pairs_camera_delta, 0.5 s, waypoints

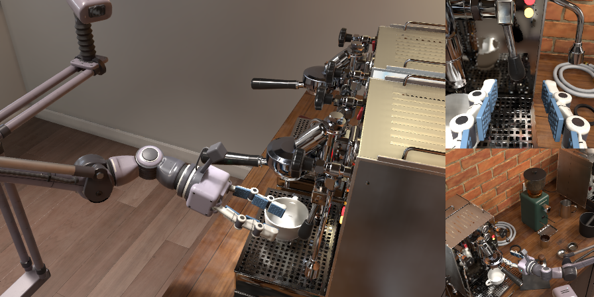R 84 123 744, 91 41 -11, -34 53 -78, 48. Camera 782, 0 -82 -57

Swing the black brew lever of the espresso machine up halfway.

position x=+40 y=+11 z=-5 rotation rx=-0.1 ry=+0.4 rz=-0.3
